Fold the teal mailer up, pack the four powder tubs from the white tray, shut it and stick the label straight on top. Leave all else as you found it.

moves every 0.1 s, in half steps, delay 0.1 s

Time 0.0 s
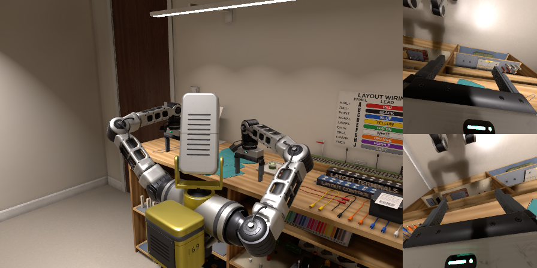C515 R551635554500600500430500571110e581591489 L470625601500600500430500572110e417582553

hold
E490507
E465526
E432551
E402574
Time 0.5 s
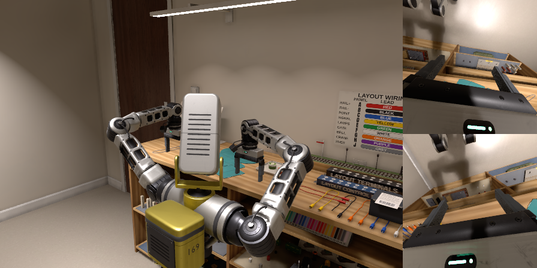C515 R551635554500600500430500571110e581591489 L470625601500600500430500572110e417582553

E385587
E385586
E405572
E439546
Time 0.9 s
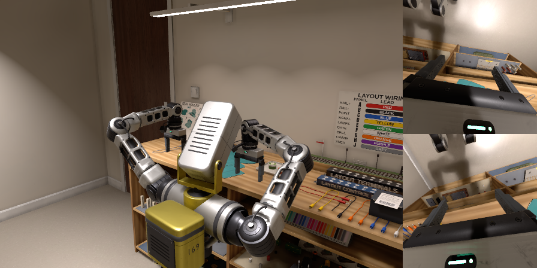C515 R551635554500600500430500571110e581591489 L470625601500600500430500571110e417582553

hold
hold
hold
hold
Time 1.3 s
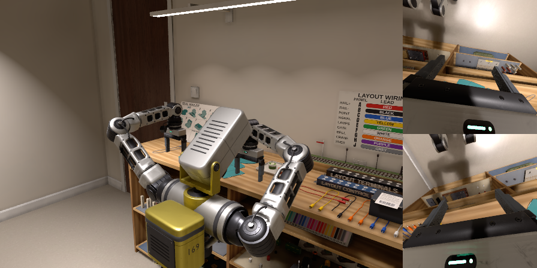C515 R551635554500600500430500571110e581591489 L470625601500600500430500571110e417582553

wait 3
R500496500 L500496500
R500486500e500486500 L500486500e500486500
R500476500e500474500 L500476500e500474500
R500468500e500466500 L500468500e500466500
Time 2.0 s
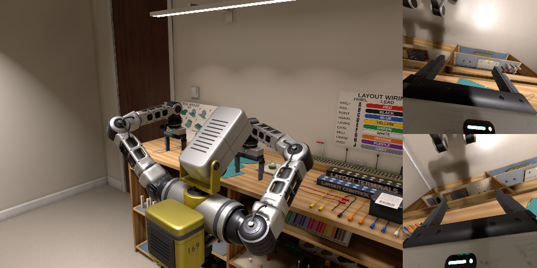C515 R551632554500600500430500571110e581588489 L470622601500600500430500572110e417579553

R500460500e500462500 L500460500e500462500
R500450500e497456500 L500450500e501456499
R500448500e497456500 L500448500e503456500
R500456500e500458500 L500456500e500458500
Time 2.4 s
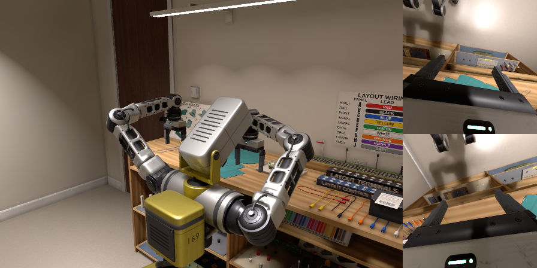C515 R551622554500600500430500571110e580579489 L469611601500600500430500571110e417570553

R500460500e500458500 L500460500e500458500
R500460500e500458500 L500460500e500458500
R500458500e500458500 L500458500e500458500
R500458500e500458500 L500456500e500458500
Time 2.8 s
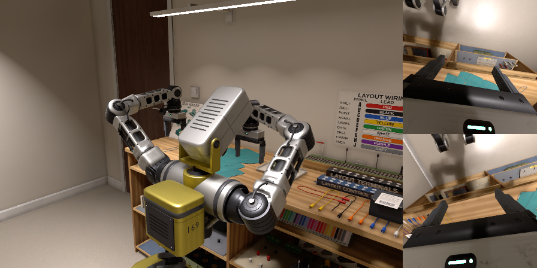C515 R551614554500600500430500571110e580573489 L469604601500600500430500571110e417563553

R500460500e500460500 L500460500e500460500
R500462500e500462500 L500462500e500462500
R500462500e500462500 L500464500e500462500
R500462500e500462500 L500462500e500462500
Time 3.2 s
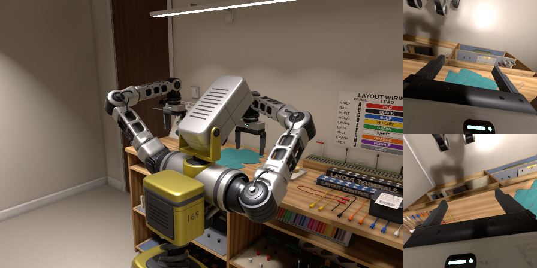C515 R551604554500600500430500571110e580562489 L469594601500600500430500571110e417552553

R500464500e500462500 L500464500e499462501
R500462500e500460500 L500460500e500460500
R500458500e500460500 L500458500e500458500
R500458500e500460500 L500458500e500458500
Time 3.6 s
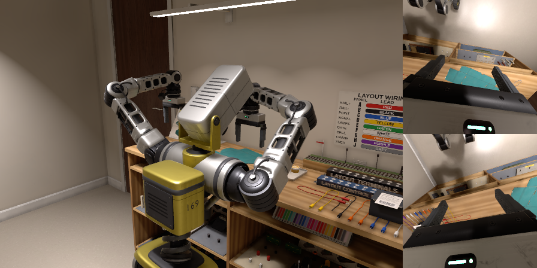C515 R551595554500600500430500571110e580553489 L469585601500600500430500571110e417543553

R500460500e500460500 L500460500e500460500
R500462500e500460500 L500464500e499462501
R500460500e500460500 L500460500e500460500
R500460500e500460500 L500460500e500460500
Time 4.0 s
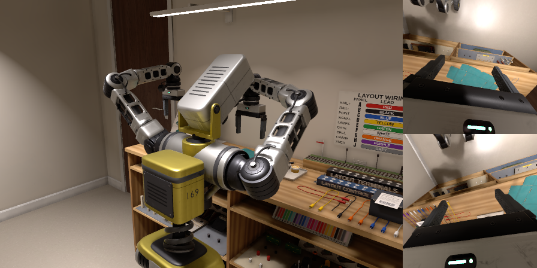C515 R551587554500600500430500571110e580544489 L469577601500600500430500571110e417535553

R500460500e500460500 L500460500e500460500
R500462500e500460500 L500462500e499460501
R500468500e503462500 L500468500e497462500
R500478500e504468501 L500478500e496468501
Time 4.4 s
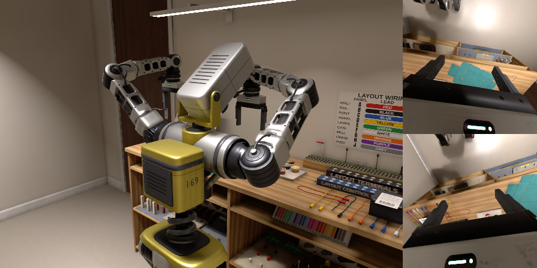C515 R551579554500600500430500571110e580536489 L469569601500600500430500572110e417526553

R500488500 L500486500e499482501
hold
hold
hold
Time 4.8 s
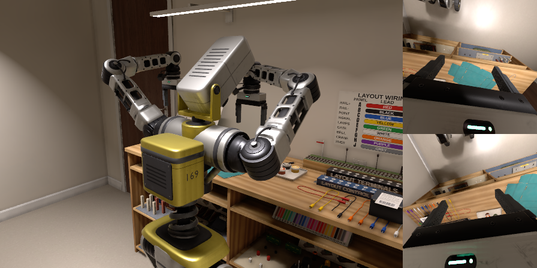C515 R551577554500600500430500571110e581534489 L469567601500600500430500572110e417524553

hold
R500498500 L500500500
B500500502
B500500507
B500500515
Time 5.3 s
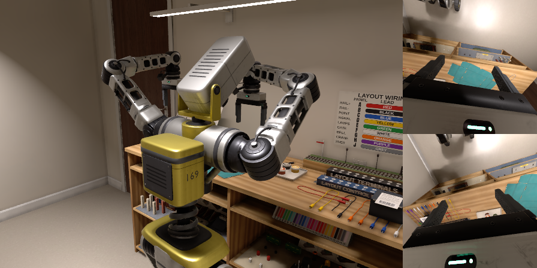C515 R550577555500600500429500571110e581534490 L468567601500600500429500571110e416524553

B500500523
R499500501 B500500532
B500500540
L497500500 B500500548
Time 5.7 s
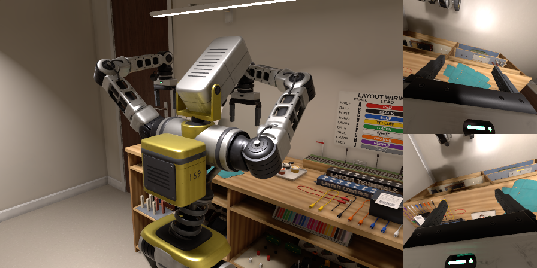C515 R542577560500600500423500564110e578534498 L457567598500600500423500564110e409524545

B500500554
B500500560
B500500566
R498500501 B500500571
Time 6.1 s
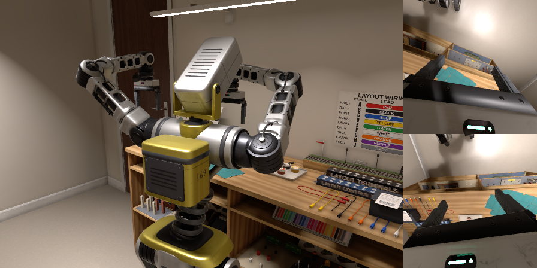C515 R526577567500600500413500549110e572534513 L435567590500600500413500550110e397524529

B500500575
L499498498 B500500578
B500500581
B500500583
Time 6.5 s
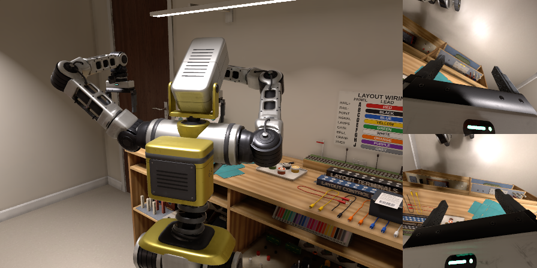C515 R503577572500600500404500528110e560534531 L409567573500600500404500528110e386524505

R499498498 B500500583
B500500582
L500500500 B500500581
B500500580
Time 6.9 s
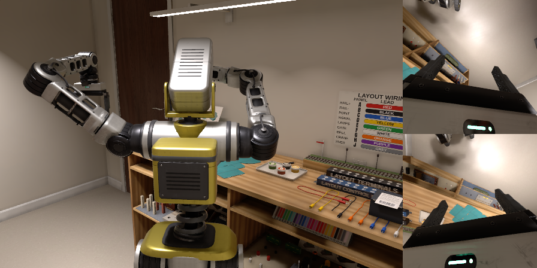C515 R480577572500600500400500506110e548534542 L389567552500600500400500507110e382524485

B500500577
B500500573
B500500568
B500500563
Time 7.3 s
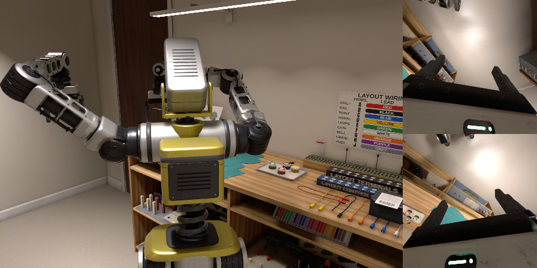C515 R456577566500600500402500481110e526534555 L372567524500600500402500481110e383524454

B500500557
B500500550
R501500502 B500500543
L501500503 B500500535
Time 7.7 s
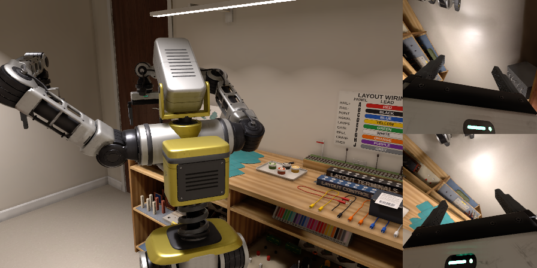C515 R442577559500600500406500466110e513534560 L366567505500600500406500466110e387524437

B500500527
B500500519
R502500501 B500500511
L501500503 B502500504
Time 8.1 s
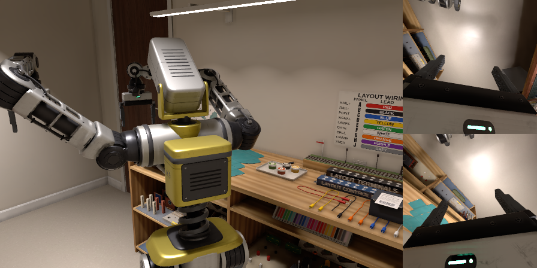C515 R437577556500600500408500460110e508534561 L364567497500600500408500461110e389524431

B507500500
B516500499
B525500500
B534500500
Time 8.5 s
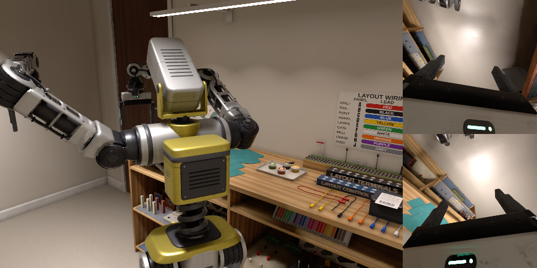C515 R434577562500600500408500460110e505534567 L362567503500600500408500461110e387524437

B542500500
B549500500
B555500500
B560500500
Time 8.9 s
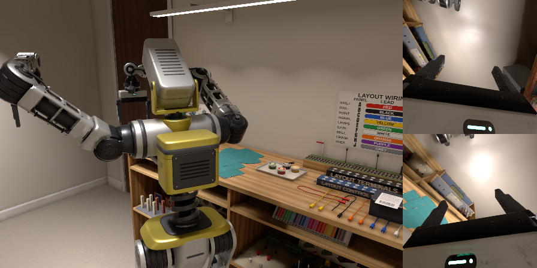C515 R426577581500600500408500461110e497534585 L354567522500600500408500461110e379524455

B564500500
B567500500
B569500500
B570500500
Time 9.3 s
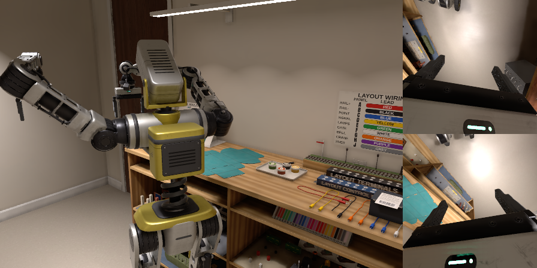C515 R415577607500600500408500461110e486534612 L342567548500600500408500461110e367524482

B570500500
B568500500
B566500500
B562500500
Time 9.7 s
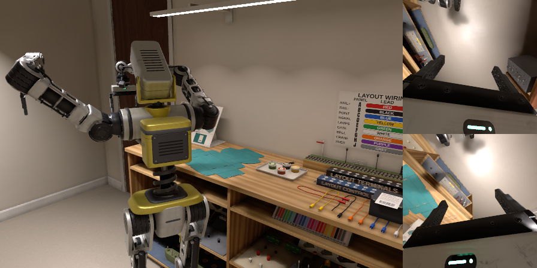C515 R403577635500600500408500461110e474534639 L330567576500600500408500461110e356524509

B557500500
B551500500
B544500500
B536500500
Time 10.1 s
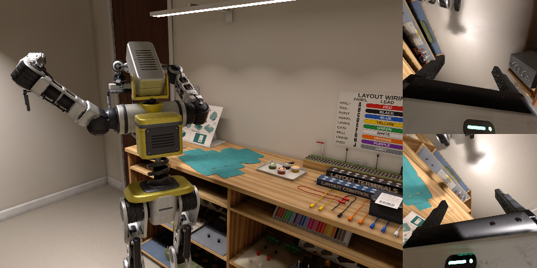C515 R394577655500600500408500461110e465534660 L321567597500600500408500461110e347524530

B528500500
B520500500
B511500500
hold
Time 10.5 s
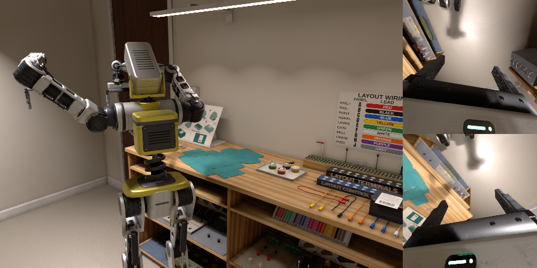C515 R390577664500600500408500461110e462534668 L318567605500600500408500461110e343524539

B501500500
hold
B503500500
B504500500
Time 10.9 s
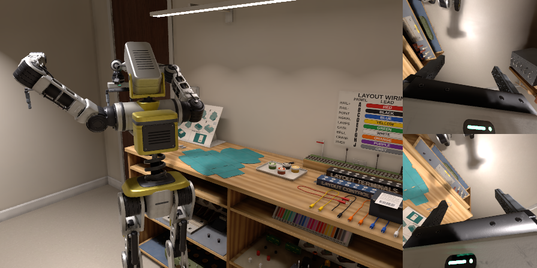C515 R390577664500600500408500460110e461534669 L318567605500600500408500461110e343524539

B505500500
B506500500
B507500500
B507500500
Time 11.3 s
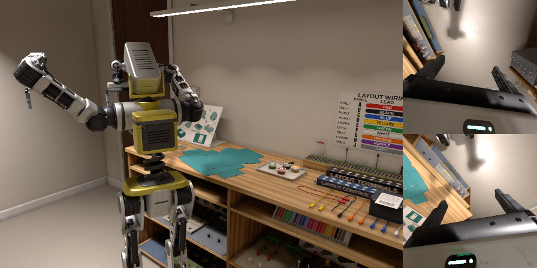C515 R389577666500600500408500460110e461534671 L317567608500600500408500461110e342524541

B507500500
B508500500
B509500500
B510500500
